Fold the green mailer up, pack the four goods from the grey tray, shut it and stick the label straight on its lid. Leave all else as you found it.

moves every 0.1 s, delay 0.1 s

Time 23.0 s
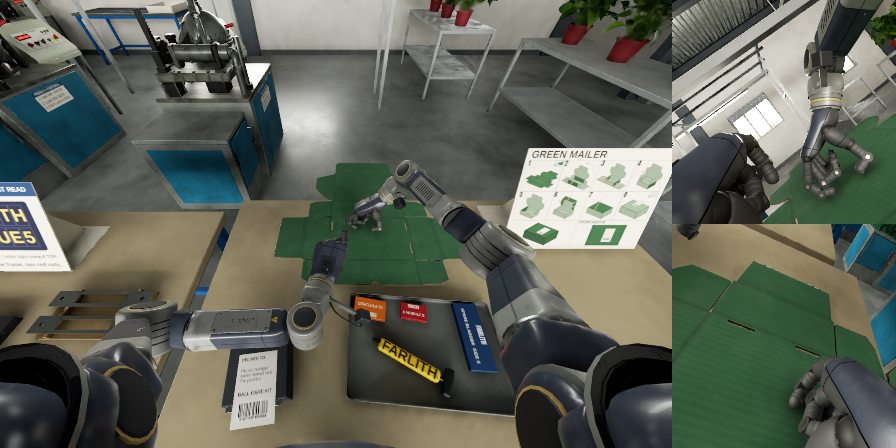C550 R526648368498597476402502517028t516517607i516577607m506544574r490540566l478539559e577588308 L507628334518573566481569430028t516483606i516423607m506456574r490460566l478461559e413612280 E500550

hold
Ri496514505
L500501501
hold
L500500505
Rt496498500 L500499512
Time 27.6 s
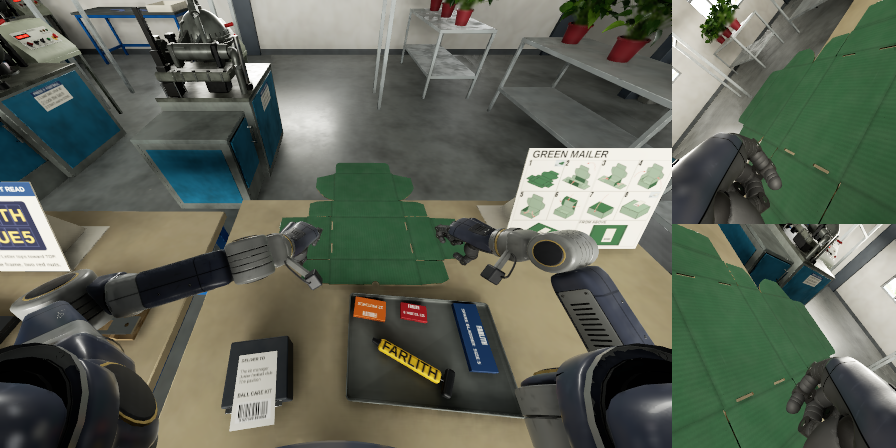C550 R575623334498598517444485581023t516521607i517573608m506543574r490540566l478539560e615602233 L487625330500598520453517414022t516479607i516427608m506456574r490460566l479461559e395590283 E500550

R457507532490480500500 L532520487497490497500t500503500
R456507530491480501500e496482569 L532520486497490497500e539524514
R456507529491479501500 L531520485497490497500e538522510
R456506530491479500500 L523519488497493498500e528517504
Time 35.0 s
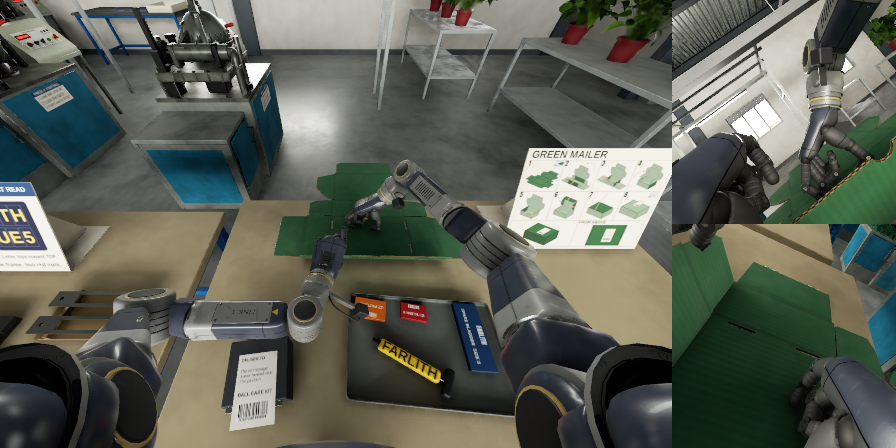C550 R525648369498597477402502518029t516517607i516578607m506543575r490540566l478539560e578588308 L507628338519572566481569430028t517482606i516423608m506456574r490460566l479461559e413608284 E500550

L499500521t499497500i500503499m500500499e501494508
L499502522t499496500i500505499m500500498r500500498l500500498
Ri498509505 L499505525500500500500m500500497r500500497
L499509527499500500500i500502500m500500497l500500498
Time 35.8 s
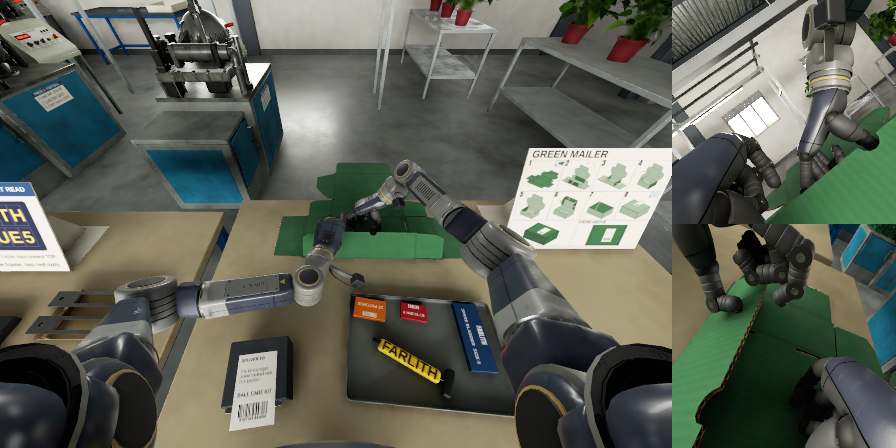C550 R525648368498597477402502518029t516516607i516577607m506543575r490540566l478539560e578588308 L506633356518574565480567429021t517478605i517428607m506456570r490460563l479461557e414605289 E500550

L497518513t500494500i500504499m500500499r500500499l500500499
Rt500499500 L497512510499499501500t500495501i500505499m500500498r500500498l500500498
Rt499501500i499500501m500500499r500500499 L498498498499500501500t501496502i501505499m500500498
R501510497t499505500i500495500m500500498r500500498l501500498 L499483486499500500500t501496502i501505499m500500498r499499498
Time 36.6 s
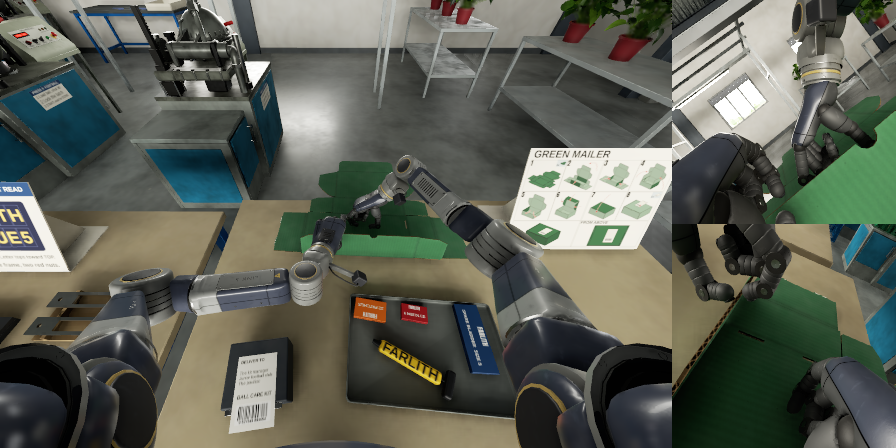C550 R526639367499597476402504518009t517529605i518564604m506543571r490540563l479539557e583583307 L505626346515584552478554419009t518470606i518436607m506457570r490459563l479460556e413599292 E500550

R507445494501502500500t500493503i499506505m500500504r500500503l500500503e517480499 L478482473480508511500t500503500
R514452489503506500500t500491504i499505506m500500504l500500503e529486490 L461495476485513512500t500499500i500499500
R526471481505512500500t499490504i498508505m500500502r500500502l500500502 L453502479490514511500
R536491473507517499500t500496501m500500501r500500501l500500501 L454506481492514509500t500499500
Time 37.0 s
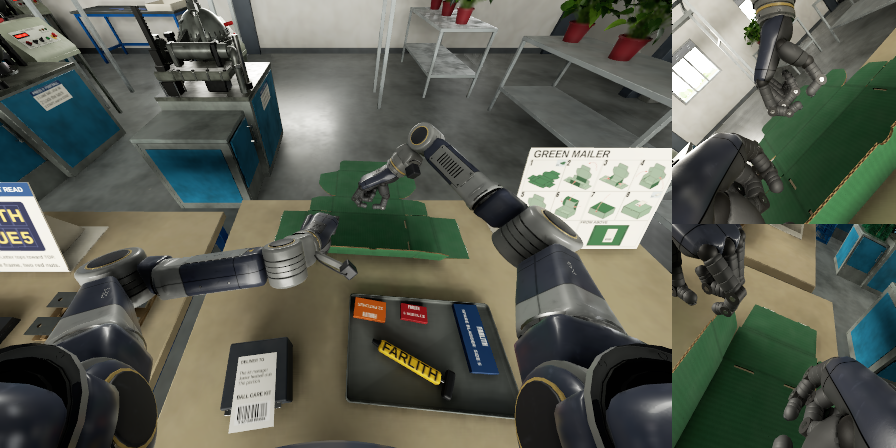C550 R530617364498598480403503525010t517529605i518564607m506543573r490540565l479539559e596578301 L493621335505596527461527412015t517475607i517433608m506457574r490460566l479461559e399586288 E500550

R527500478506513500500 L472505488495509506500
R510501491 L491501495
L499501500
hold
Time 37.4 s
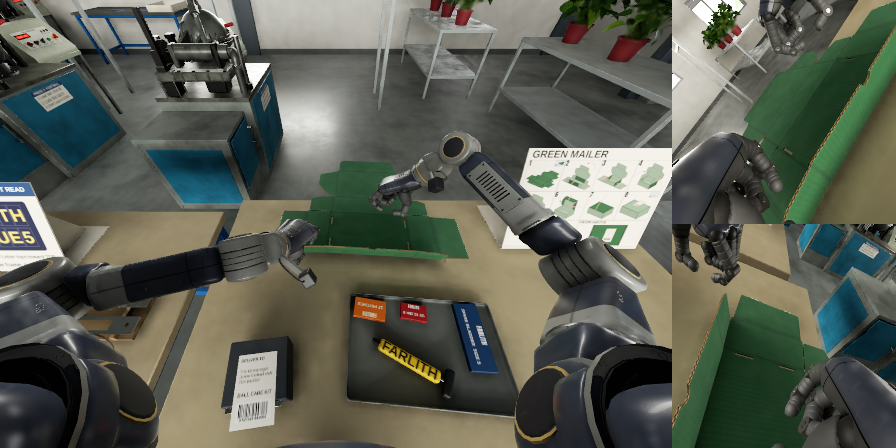C550 R539616358496599487408501539014t517526606i517567608m506543574r490540566l479539559e605582293 L483622331501598522450519416015t517474607i517432608m506457574r490460566l479461559e391581283 E500550

hold
hold
R520502484505509500500 L499500498
R540506470509519499500 L498501499500501501500
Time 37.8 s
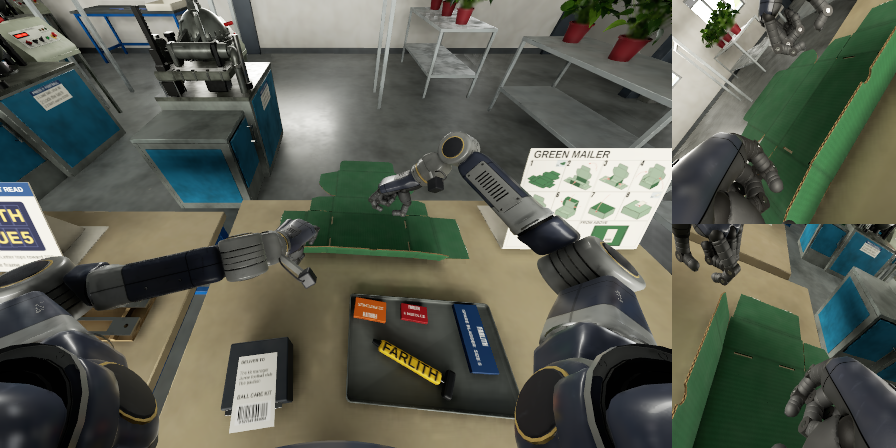C550 R540617357496599488408501540014t517526606i517567608m506543574r490540566l479539559e609583288 L483622331501598521450519416015t517474607i517432608m506457574r490460566l479461559e392581282 E500550

R548507463510523500500e535523430
R546506464510522500500e525521428
R544507465510521499500e513523426
R543507466510521499500e501525424
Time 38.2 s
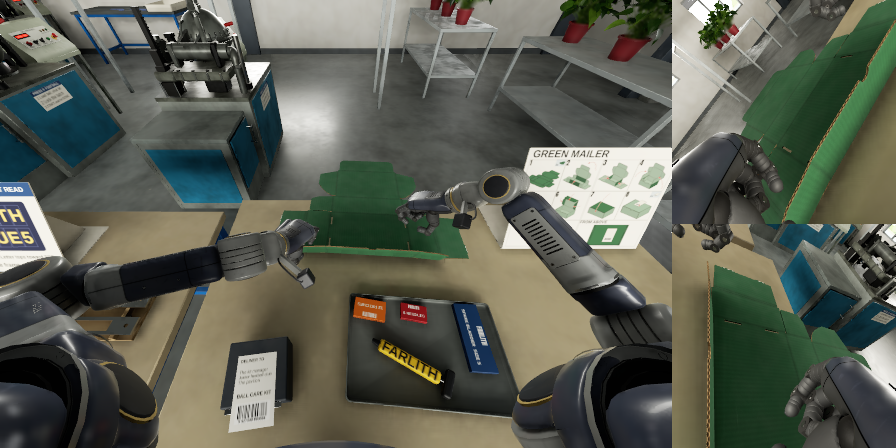C550 R560620344495600505426493567014t517526606i517567608m506543574r490540566l479539559e619593257 L482622331500598521449518416015t517474607i517432608m506457574r490460566l479461559e391581283 E500550

R544507466510522499500e490526423
R541507468509520499500e482523430
R525504480506512500500
R509501493
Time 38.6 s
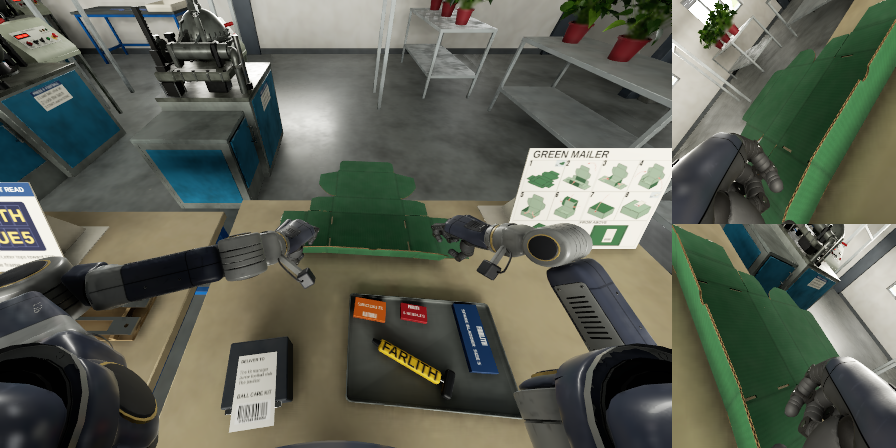C550 R578623331500598521450482585014t517526606i517567608m506543574r490540566l479539559e613603229 L483623331500598521449518416015t517474607i517432608m506457574r490460566l479461559e391581283 E500550

L499500500
R500500500499500499500
hold
hold
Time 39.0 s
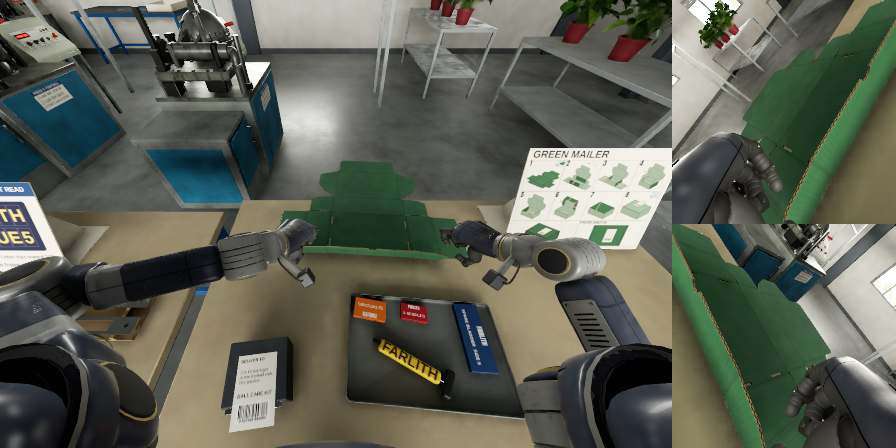C550 R578623330500598521451482585014t517526606i517567608m506543574r490540566l479539559e614603228 L483623331500598521449518416015t517474607i517432608m506457574r490460566l479461559e391581282 E500550

hold
hold
hold
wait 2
R494509501500505500500 L495506508499501499500
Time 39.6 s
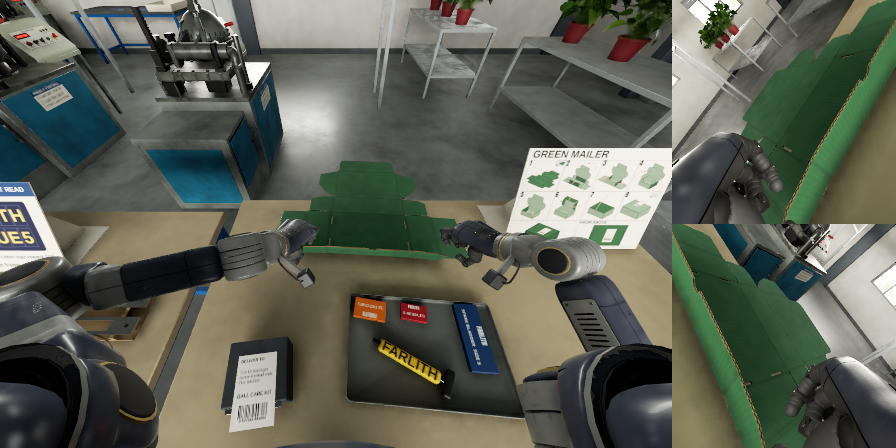C550 R579623330500598521451482585014t517526606i517567608m506543574r490540566l479539559e614603229 L483623331500598521449518416015t517474607i517432608m506457574r490460566l479461559e391581282 E500550

R490518504500509501500 L492513517499502499500
R491521506500507501500 L492519519500502500500
R496522506 L496523515500502500500
R499523506 L499526511
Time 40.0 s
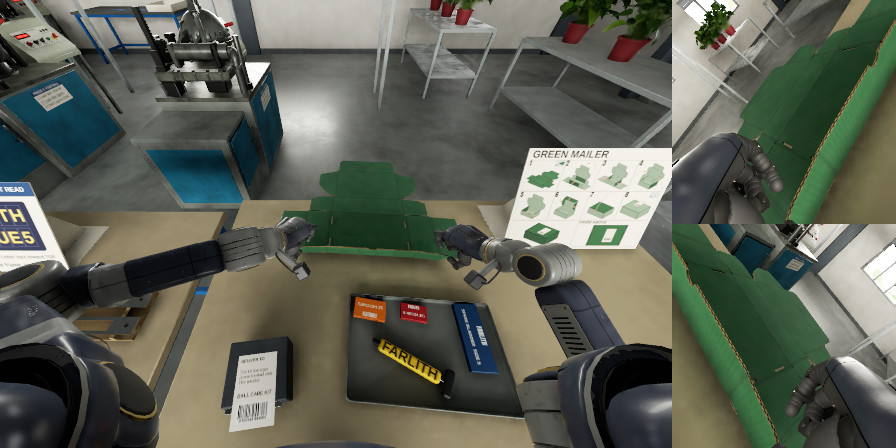C550 R576629332501598520458482589014t517526606i517567608m506543574r490540566l479539559e610608229 L480628337501598520447518417015t517474607i517432608m506457574r490460566l479461559e390581281 E500550

R500522506 L500525508e504512498
R500514504 L500515504e503508499
L500505501e501503500
hold
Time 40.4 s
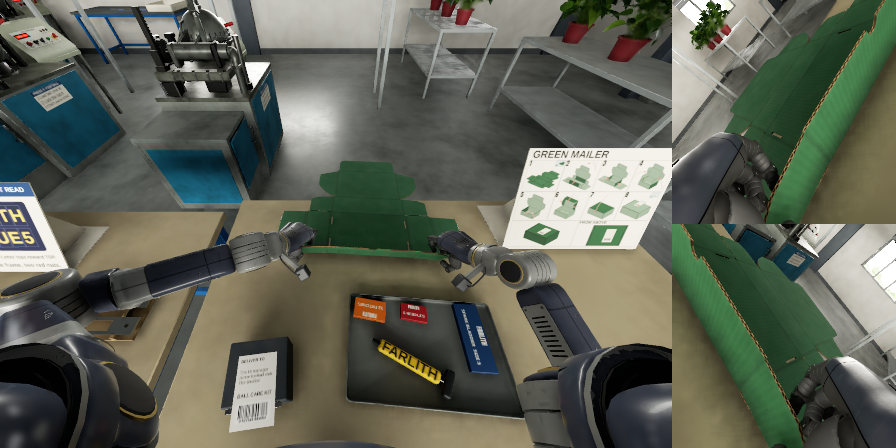C550 R576638335501598520459482589014t517526606i517567608m506543574r490540566l479539559e607611229 L480638341501598520446517417015t517474607i517432608m506457574r490460566l479461559e392586280 E500550

Rt500504500i500496500 Lt500496500i500504500
Rt500505500i501495500 Lt500495500i500505500
Ri501495500 Li500505500
Ri501495500 Li500505500
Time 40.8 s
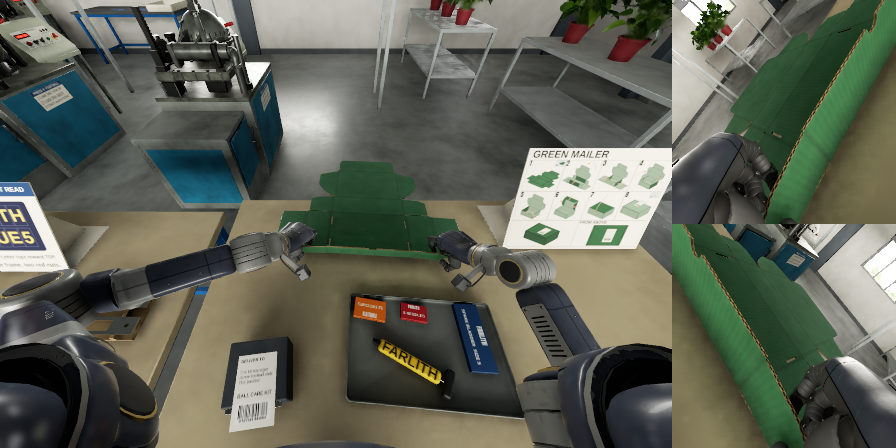C550 R576638335501598520459482589010t517529606i518564608m506543574r490540566l479539559e607611229 L480638341501598520447518417010t517471607i517435608m506457574r490460566l479461559e392586280 E500550

Rt500502500i500495500 Lt500498500i500505500
Ri500495500 Li500505500
Rt500503500i500495500 Lt501497500i501505500
Rt500503500i501495500 Lt501497500i501505500
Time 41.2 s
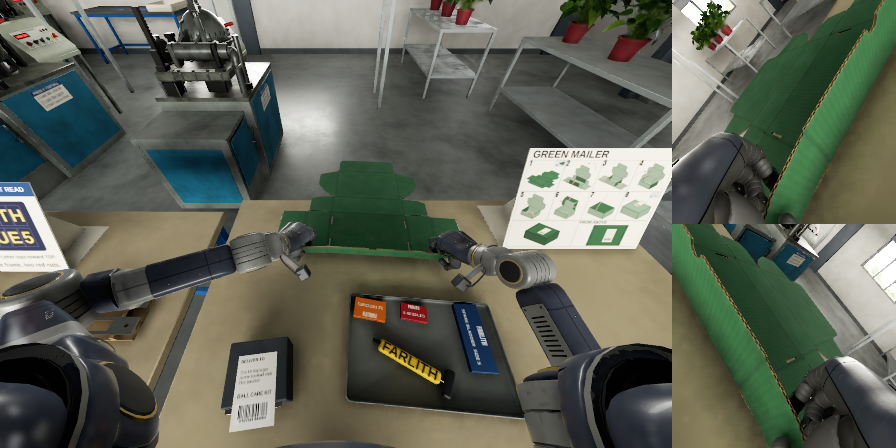C550 R576638335501598520459482589004t517532606i518559608m506543574r490540566l479539559e607611229 L480638341501598520447518417004t517468607i518441608m506457574r490460566l479461559e392586280 E500550

Rt500504500i501495500 Lt500496500i501505500
Rt500504500i500499500 Li501505499
Rt500501499i500498498 Lt500500498i500502498
Rt501503497i501495496m500500498r500501498l500500498 Lt500497497i500504497m500500498r500500498l500500499
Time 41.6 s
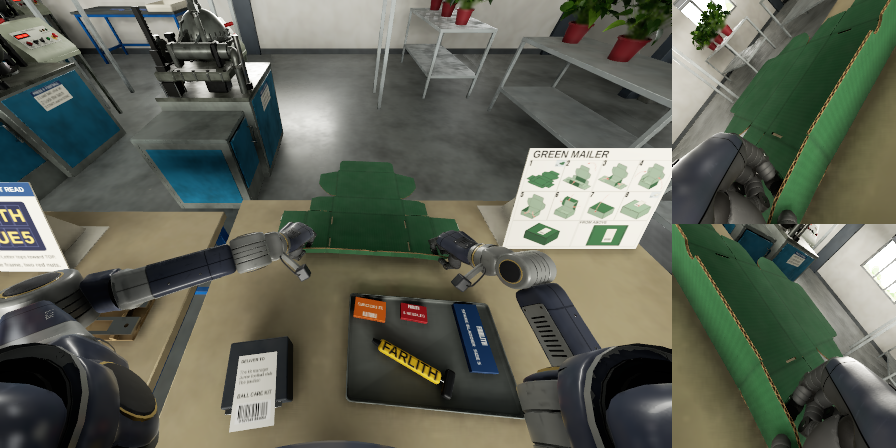C550 R576638335501598521459482589000t518534607i519555609m506543574r490540566l479539559e607611229 L480638341501598520447518417000t518466608i519445609m506457574r490460566l479461559e392586280 E500550

Rt501504497i502493496m500500497r500500497 Lt500495496i501506496m500500497r500500497l500500497
Ri501494497m500500497l501500497 Lt500494497m500500497
Rt500506497i501494497m500500497r500500497 Lt500494497i501506497m500500497r500500497l501500497
Rm500500497r500500497l501501497 Lm500500497r500500497
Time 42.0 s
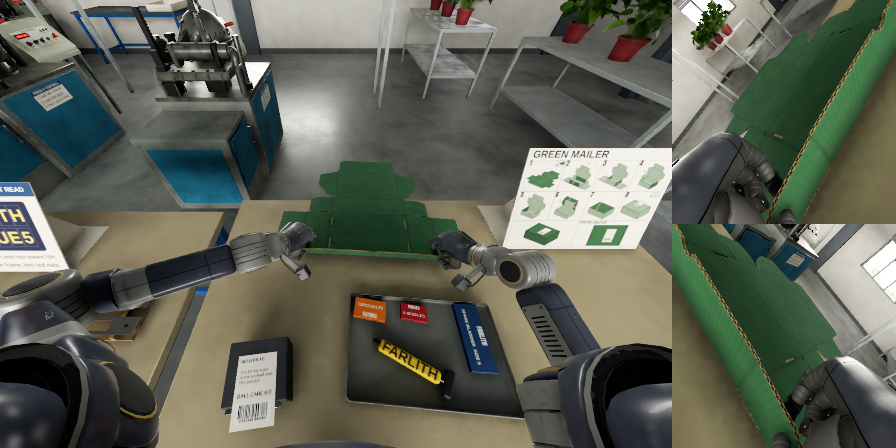C550 R576638335501598521459482589000t519535606i519554608m506543571r490540563l479539557e607611229 L480638341501598520447518417000t518465606i519446608m507456571r490460563l479461557e392586280 E500550

Ri501494497m500500497 Lm500500497l501499498
Rm500500497r500500497l500500498 Lm500500497r500500497l500500498
Rt499506498m500500497l500500498
Rm500500497r500501497l500500498 Lm500500497r500499497l500500498
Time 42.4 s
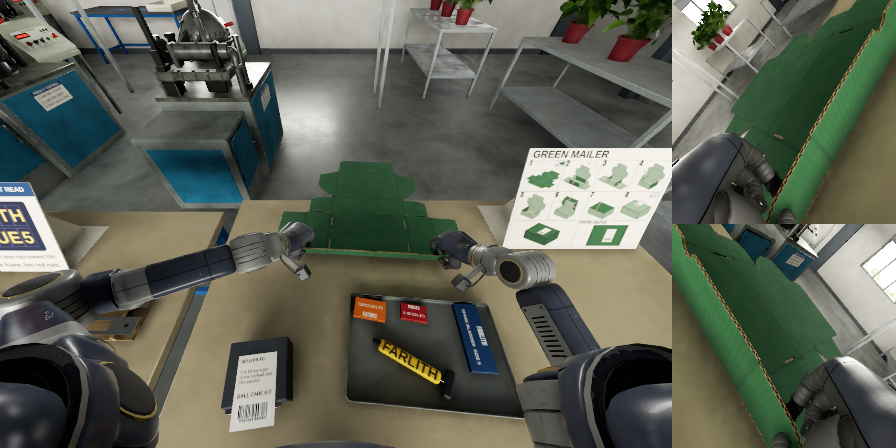C550 R576638335501598521459482589000t519535606i519554608m506543567r491540559l479540554e607611229 L480638341501598520447518417000t518465606i519446608m507456567r490460560l479460554e392586280 E500550

hold
Rm500501498r499501498l500501499 Lm500500497l500499498
Lm500499498r499499498
hold
Rm500501499r500502499l500501499
Lr500498499l500499500
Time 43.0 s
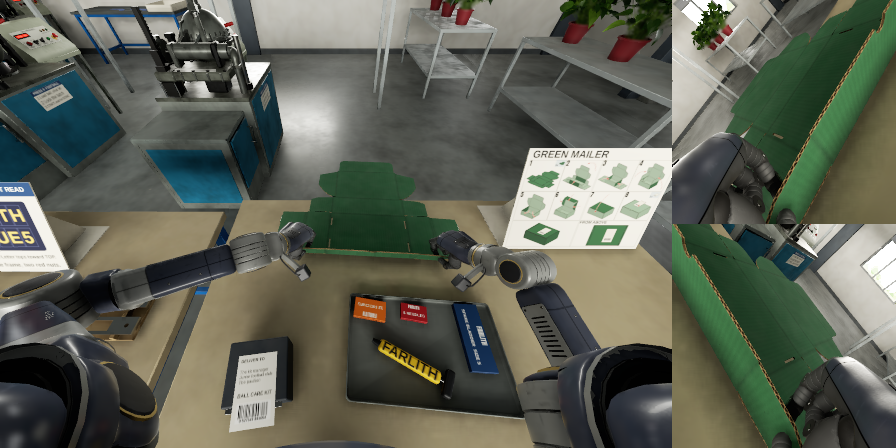C550 R576638335501598521459482589000t518535606i519554608m506545563r490542556l478541551e607611229 L480638341501598520447518417000t518465606i519446608m507455563r490458556l478460551e392586280 E500550

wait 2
R500497507500491498500 L501498507500510502500
R499495516500481496500 L503495515500519504500
R497494521500477495500 L507494519500522505500e505445530
R494493519500478495500 L509494517500522505500e512441531
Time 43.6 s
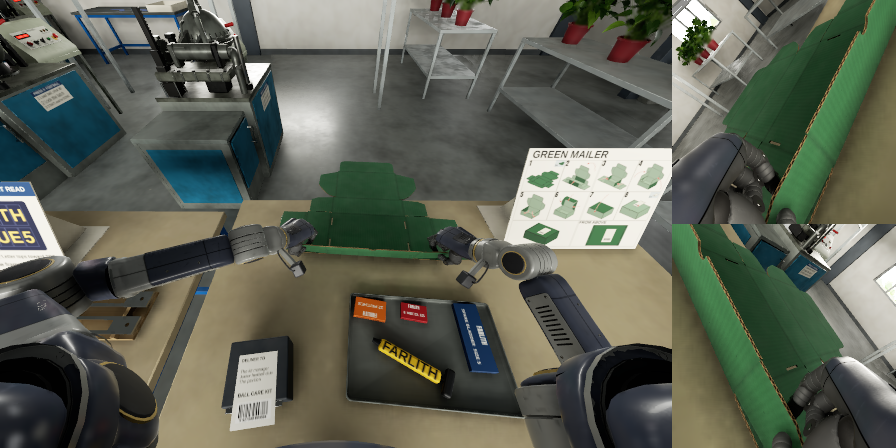C550 R576637339501598521447483583000t518536606i519554608m506545563r490543556l478542551e612607235 L481637345501598520435516426000t518465606i519446608m507455563r490457556l478459551e391578285 E500550

R491494515500480496500e510489519 L511494513500521504500e519443529
R490494512500482496500e508485530 L511494511501519503500e523451524
R489494511500482496500e508484532 L511494510501517503500e520474518
R487495511500481496500 L513495509501517503500t501494499i501505498e514502512
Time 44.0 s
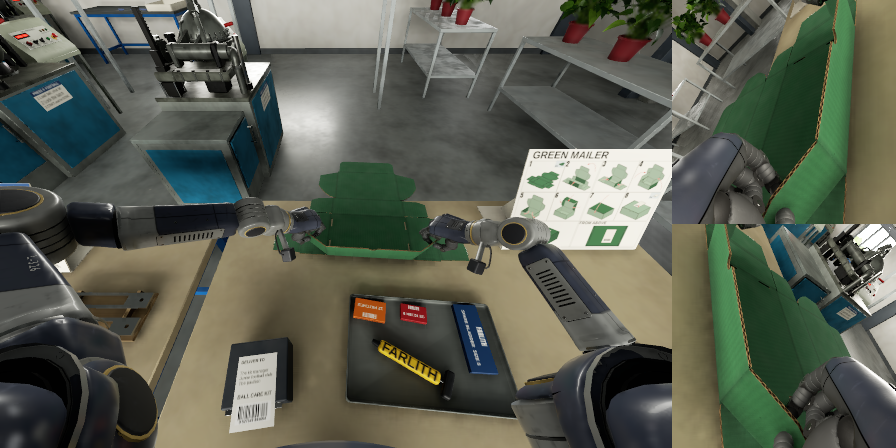C550 R572634346502598521421489560000t517536606i519552607m506545563r490543556l478542551e618598252 L485634352501598520413511452000t518464605i519448607m507455563r490457556l478459551e400552298 E500550

R484496510500480496500t501506498i501495498e502494518 L516495507500520504500e509520509
R482497508500479496500e498489532 L518497505500522504500e511527510
R481497506499478495500 L520498502500523504500t501494498i501506497
R480498504499478495500i501495497 L520498499500523504500
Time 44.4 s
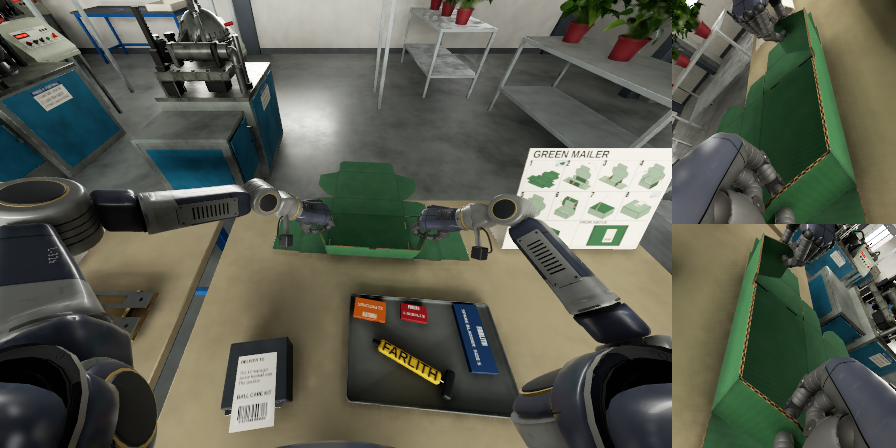C550 R566633350501598521407493537000t517537606i519551607m506545563r490543556l478542551e618594261 L492633355501598520403506476000t518463606i519449608m507455563r490457556l478459551e403558301 E500550

R479499501500478495500t502506497 L520499497501522505500
R479500498500478495500 L520501494501522505500
R479501495500478495500 L519501492501522505500e524506513
R480502492500478495500 L517503489501523505500e524504512
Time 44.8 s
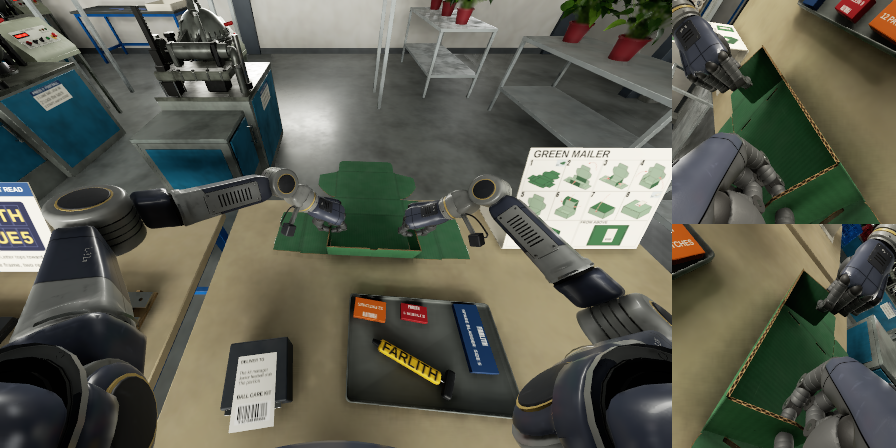C550 R557632351501598521400500504000t517537606i520551608m506545563r490543556l478542551e615590274 L501632354502598520400500510000t517463606i519449608m507455563r490457556l478459551e412566306 E500550

R481503489500478495500 L516504487500523505500e526504512
R483504487500478495500 L514505485500522505500e524504510
R484504486499480496500 L509505484500519504500e518502507
R482503486499487498500 L496504483500511502500
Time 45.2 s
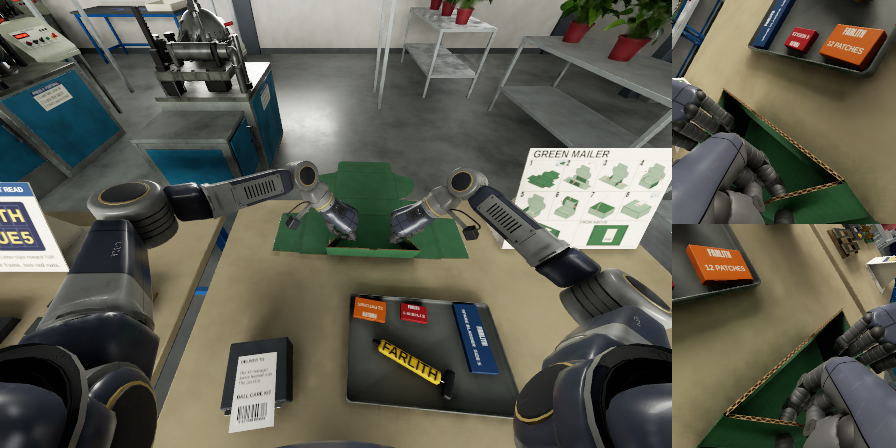C550 R550634347501598521405508470000t516536606i520552608m506545563r490543556l478542551e612587282 L508634349501598520410492543000t516464606i519449608m507455563r490457556l478459551e422567311 E500550

R480501486500495499500 L484502484
R478500485e498501502 L479501484500498500500
R479500486500500500500e498500502 L478501483500497500500
R480500486500499500500e496502503 L479501484
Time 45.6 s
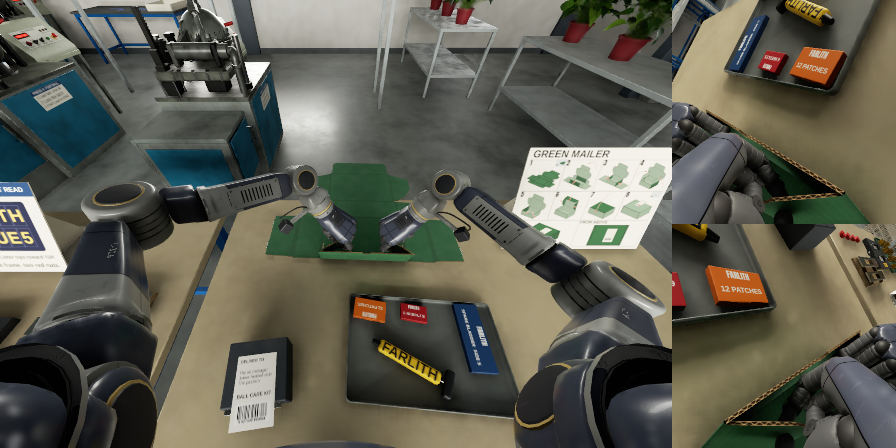C550 R541634340501598521410510459000t515536606i520552608m506545563r490543556l478542551e610587285 L503634342502598520414491551000t515464606i519448608m507455563r490457556l478459551e416566308 E500550

R480501487500499500500e495503504 L479501485500498500500t505493497
R480501487500499500500e495503504 L479501485500497500500
R481500487500499501500t505507497e495503504 L480501485
R488500492 L487501490
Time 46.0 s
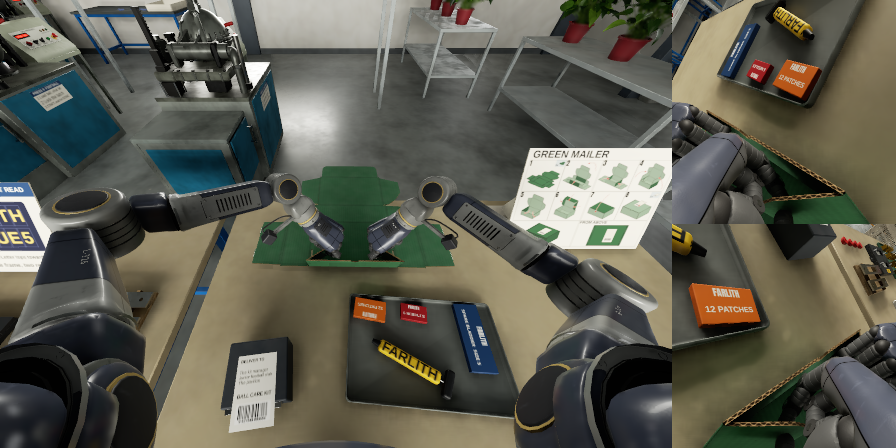C550 R533635335501598521410510457000t515536606i520552608m506545563r490543556l478542551e608588286 L495635336501598521413491549000t515464606i519448608m507455563r490457556l478459551e409566304 E500550

R496500497500500500500
hold
hold
R492501494500500500500 L491501493500498500500
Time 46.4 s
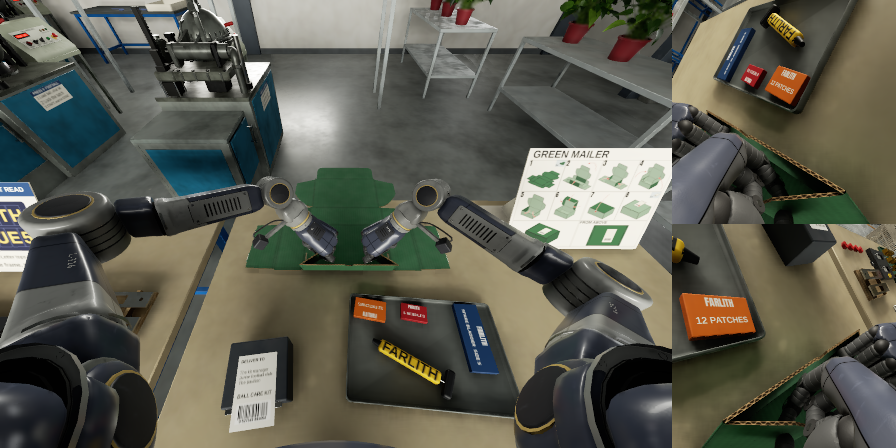C550 R530635334501598521411510456000t516536606i520552608m506545563r490543556l478542551e608588286 L492634334501598520413491549000t515464606i519449608m507455563r490457556l478459551e406565302 E500550

R483501488500499500500 L483501487
R479501486500498500500 L478501484500497500500e482497485
R481500488500500501500t504506498i500496498 L478501486500496500500t504494498i501504497e482496484
R493499497500507502500t501502499i500499499 L482499496500491499500t501498499i500502499e483498484
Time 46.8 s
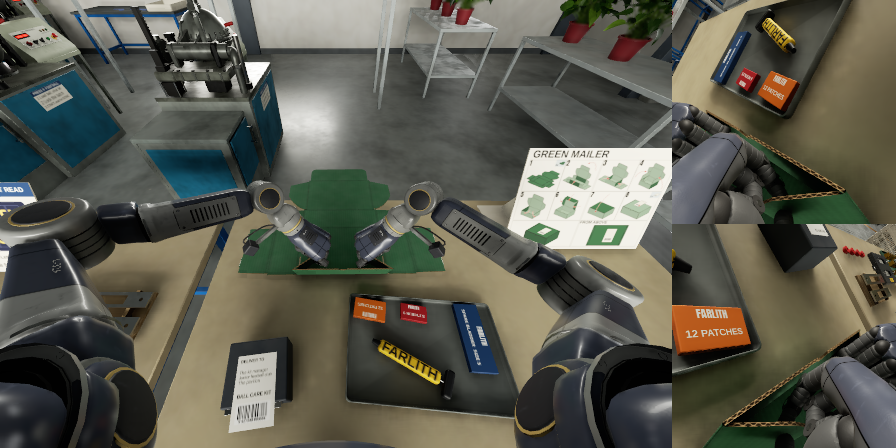C550 R525635330500598521412510454000t515536606i520552608m506545563r490543556l478542551e606589288 L487634330500598520412491547000t516464606i519449608m507455563r490457556l478459551e400565298 E500550

R505497506500513503500t500499500i500501500 L486498506500486497500t500501500i500499500e485499485
R511497510500516503500t500497500i500502500 L487497510500484497500t500503500i500498500
R513496510500516503500t500495501i500504500 L487497510500483497500t500505501i500496500
R514497508500516504500t500495500i500505500 L486497508500483496500t500505500i499495500
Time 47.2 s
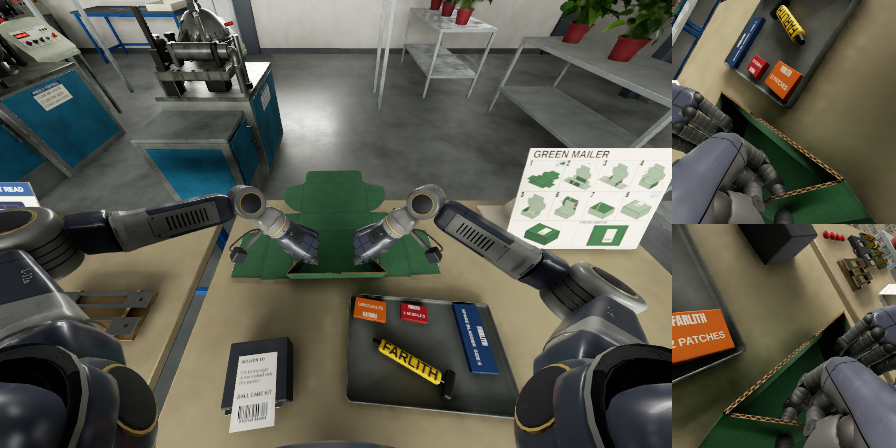C550 R525634331500598520405507469000t515535606i520553608m506545563r490543556l478542551e608590285 L481633331500598520406494532000t516465606i519448608m507455563r490457556l478459551e394563291 E500550

R515497506501516504500t501496500i499508500m500499505r500499504l500499503e511504481 L484497506500483496500t501504500i499492500m500501503r500502502l500501502
R516497505501516503500t500489500i498514500m500498507 L484498504500483497500t500510500i498486500m500501507r500501504l501503503
R516498504500516503500t501491500i498512500m500498508r500497504l501498506 L484498503501484497500t500509500i498487500m500502507r500502507l501502505
R517499502500517504500m500500506r500499505 L484499502501484497500t500508501m500500506e488494482
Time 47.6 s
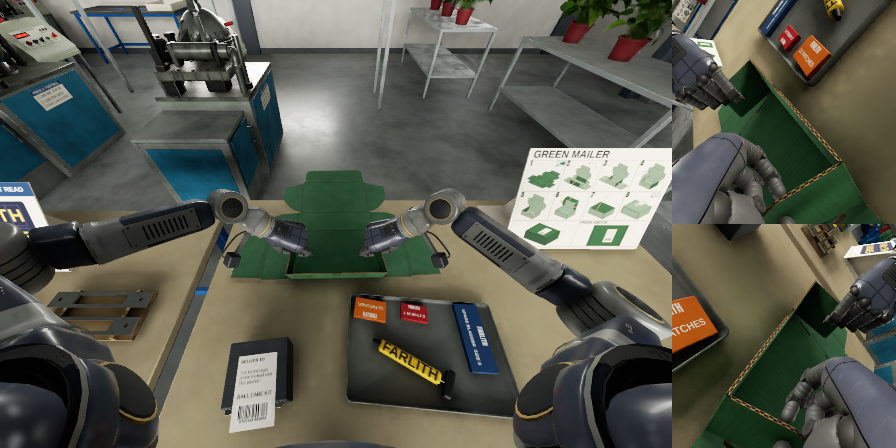C550 R531632334500598521400502492011t516528606i519562608m506544567r490542559l478541553e612592277 L474633334500598520400499507010t516472606i518438608m507456566r490458558l478460553e388563284 E500550

R516495499500516504500t501497500i499505500m500500504r500499505l500500503 L484495500500484497500t501503500i500496500m500500505r500500504e489491482
R512475495500513503500t499494501i498508500r500500504l500500502 L488475495499486497500t499507501i499492499r500500502l500500502e489480482
R509459496499511502500t499495501i499507500m500500502l500500502e507493496 L491458496499489497500t500504500r500500502e491474483
R512471518497509503500r500500502e503488513 L488471518497492496500l500500502e498492497
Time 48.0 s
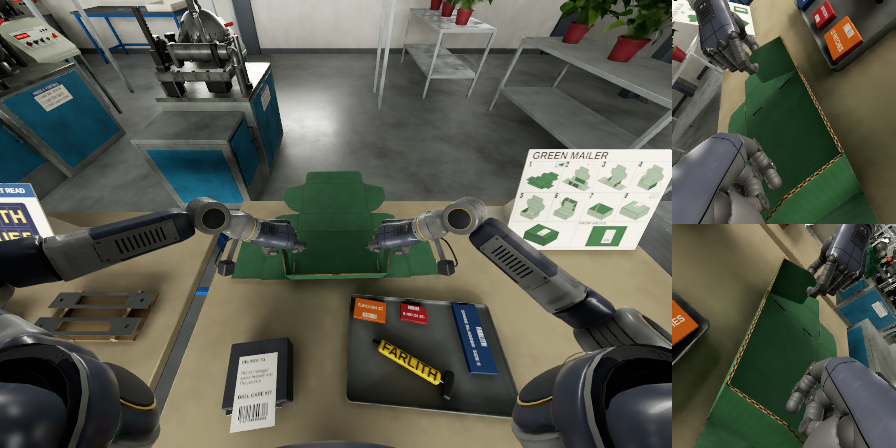C550 R538629335499598521401496515023t516519606i517573608m506543573r490540564l478540558e616594268 L468629334500598520401504484024t516481607i517428608m507457574r490459564l479461557e383559275 E500550

R516493544495507505500e496488525 L484493545495493495500r500500502e507516514
R518506559494505505500e488493531 L482507559494494495500r500501501l501500502e514527525
R518510561494505505500e482496533 L482511560494495495500r500501501e518525529
R518510558495506505500e480495534 L482511557495495495500e523522531
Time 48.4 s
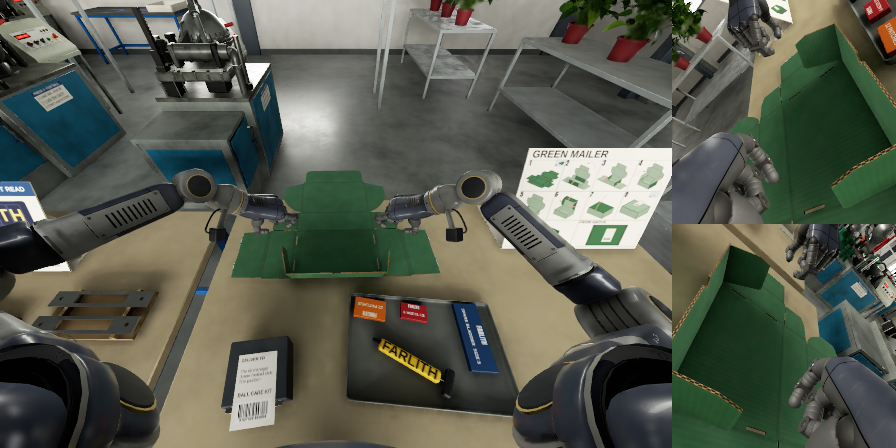C550 R544622350495599514404492527029t516516607i516577608m506543574r490540566l478539559e614589277 L461622350505599514404509473029t516483607i516422607m507457574r490459566l479461559e385561279 E500550

R518511554495505505500e476493535 L482511555495495495500e527520533
R516519547496504504500e474496532 L484518548496495496500e531520530
R512528538497504503500e473500526 L488528538497496497500e531521527
R506537521e478508515 L494537520498497499500e524523517
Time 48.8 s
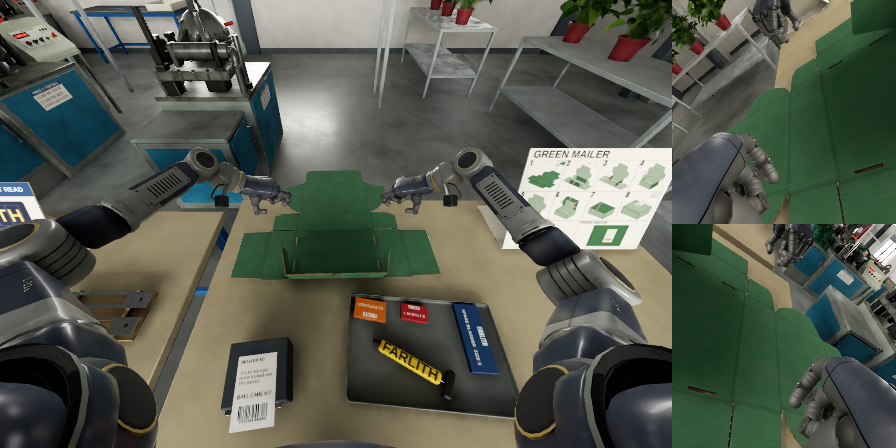C550 R552630375488599505408487536029t516516607i516577608m506543574r490540566l478539559e602587293 L454630375513599505408514464029t516483607i516422607m507457574r490460566l479461560e399572295 E500550

R501539506e485513505 L499538506e516522507
R500525498501500500500 L500524499e508514502
R500508498 L499508498e504506501
L499500499501500500500e502500501
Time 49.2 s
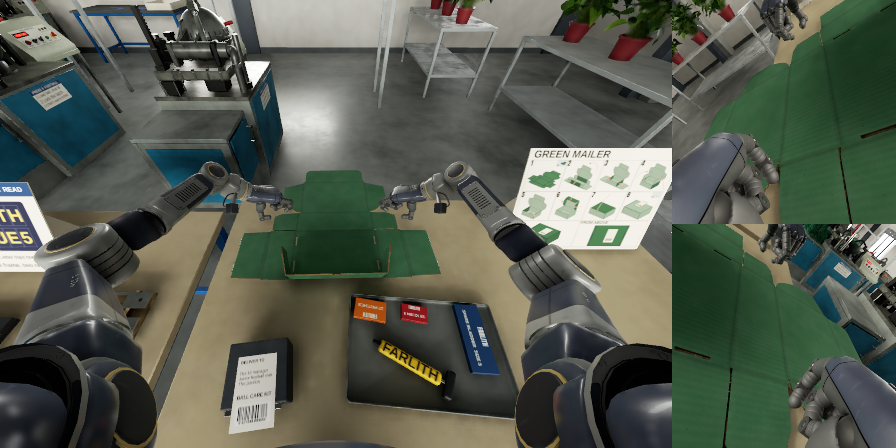C550 R552642379487599504408486537029t516516607i516577608m506543574r490540566l478539559e598590294 L453642378513599504408514463029t516483607i516422607m507457574r490460566l479461560e403578296 E500550

L500499499
hold
R500500499500500499500 L501500499500500501500
R497504500499499496500 L500503497499498504500
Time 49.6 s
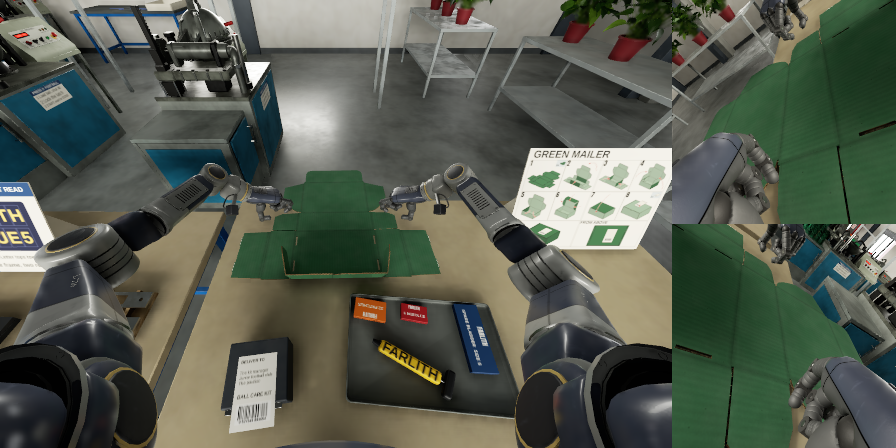C550 R552642379487599505408486537029t516516607i516577608m506543574r490540566l478539559e598590294 L453643378513599505408514463029t516483607i516422607m507457574r490460566l479461560e403578296 E500550

R494508501498498493500 L500507495498497506500
R494511500 L500510496498498505500
R496511499 L502510498
R498509498 L503509498
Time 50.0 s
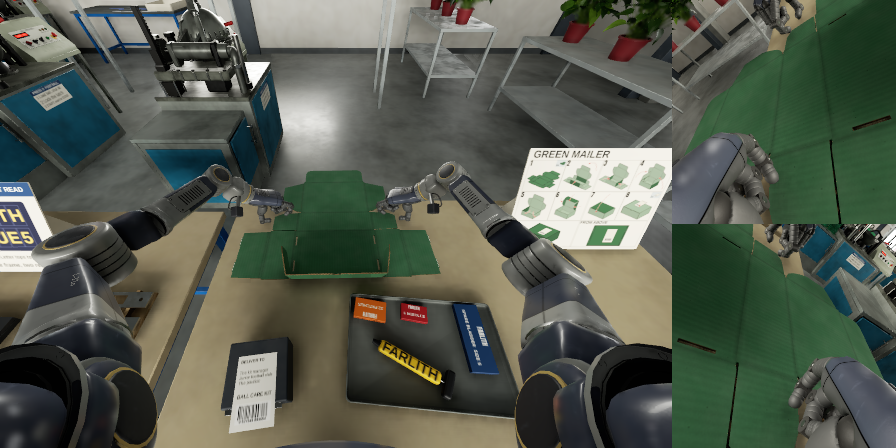C550 R551646379493600503407493536029t516516607i516577608m506543574r490540566l478539559e595590297 L453646377506600503409507460029t516483607i516422607m507457574r490460566l479461560e404578297 E500550

R498505499 L504506499
R496502499 L504503499
R495502499 L504501499
R494502499 L505502499
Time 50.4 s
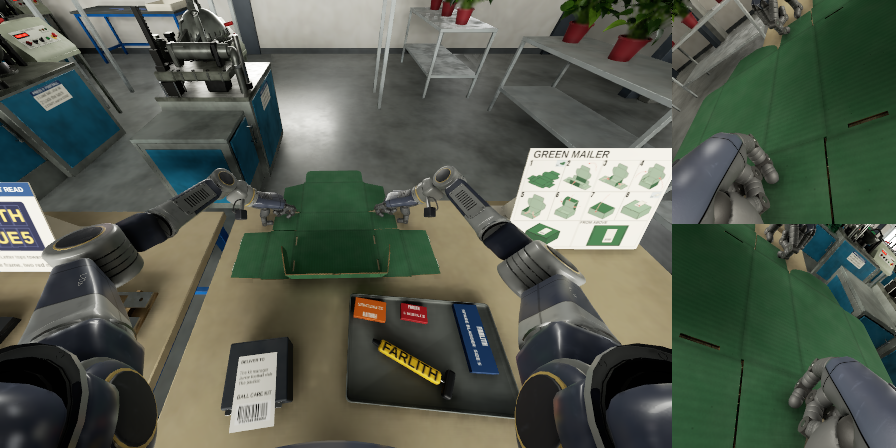C550 R549648380493600503407493536029t515516607i516577608m506543574r490540566l478539559e594591298 L454648377506600503409507460029t516483607i516422607m507457574r490460566l479461560e404579298 E500550

R494502499t501501500 L506502499
R494502498 L506502499
R494502499t502502499 L506502499500501499500t501499499
R494502499501499503500 L506501499501501497500t501498499
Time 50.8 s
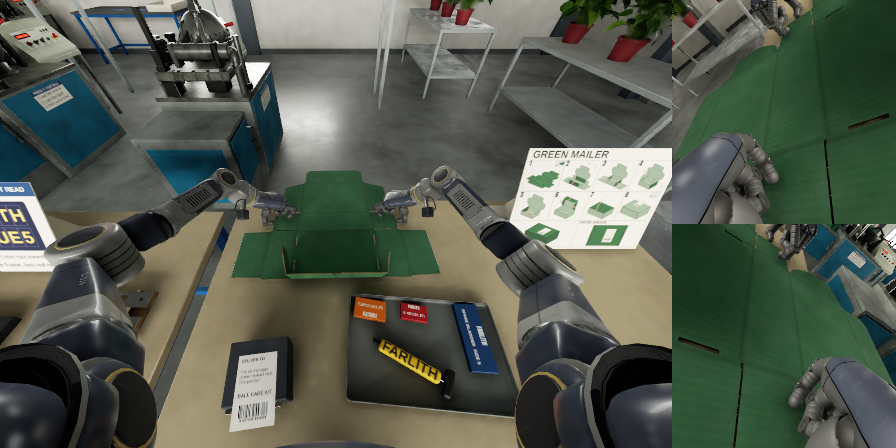C550 R549648380494600503407494536030t514515607i516577608m506543574r490540566l478539559e593591298 L455648378506600503409506460031t515485607i516422607m507457574r490460566l479461560e405579298 E500550

R494501499502499506500 L505501499502500494500
R495500498502500508500t502503499 L505500499503500492500t502497499
R495499498502500508500 L505499498503500492500t502496499
R495498498502500506500t503504499 L505498498502500494500
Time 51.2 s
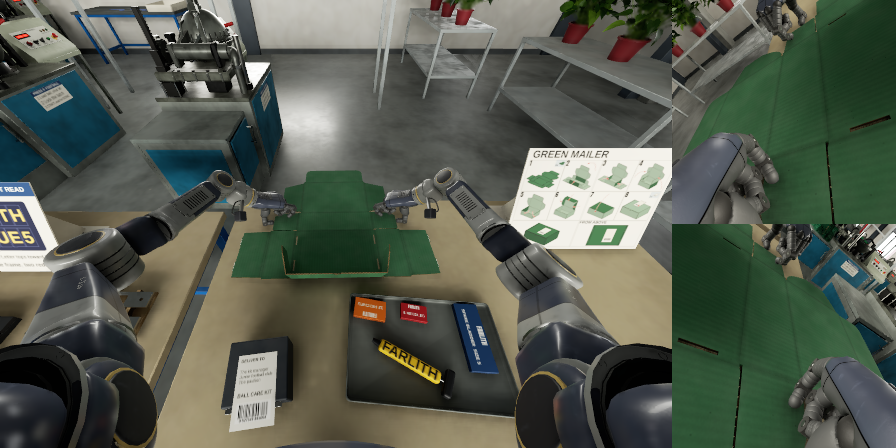C550 R549648380488599505407487535030t515515607i516577608m506543574r490540566l478539559e594593297 L455648378511599506409513460031t515485607i516422607m507457574r490460566l479461560e404581296 E500550

R495497498501500504500 L505497499501500496500t502496498
R495495498501500504500t503504498 L505495499501500496500t502496498
R494493498502500505500t503505498 L506493498502500495500t502495498
R494491497502500507500t503505497 L506491497503501493500
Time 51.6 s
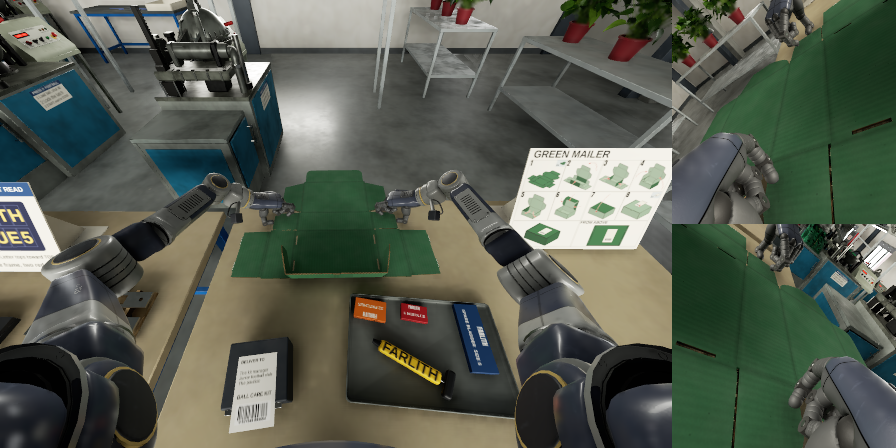C550 R549646380482598508408480535030t516515608i516577608m506543574r490540566l478539559e595594294 L455646378518598508410520460030t515485607i516422607m507457574r490460566l479461560e402584293 E500550

R494490497502500508500 L507490497503501492500t503495497e499504497
R493490498503500508500 L507490497503500492500
R492489498503499509500 L508489497503500491500
R491489498503499511500t502504498e498504497 L509488498504500489500
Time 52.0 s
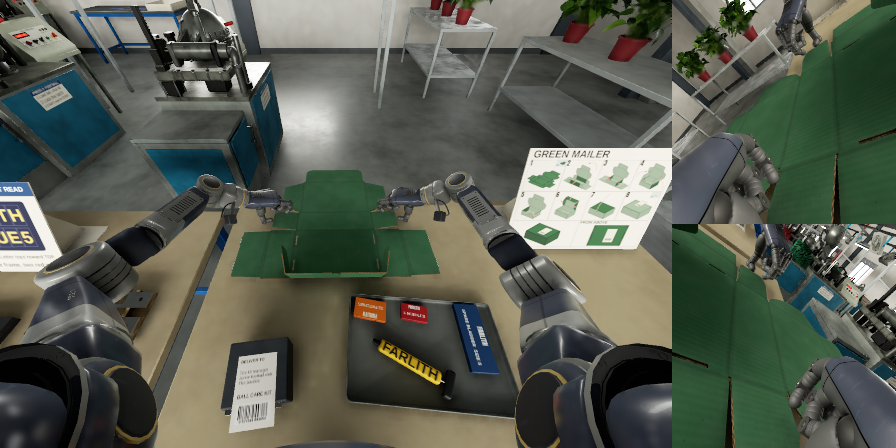C550 R549643380474596511410471534029t516516607i516577608m506543574r490540566l478539559e596596292 L455643378526596512412529462029t515483607i516422607m507457574r490460566l479461560e401585291 E500550

R491490498504500511500 L510489498504501489500t504497498
R492494498502500508500 L509494498502501493500
Lt503499499
R493502499500500501500 L508503498500500498500
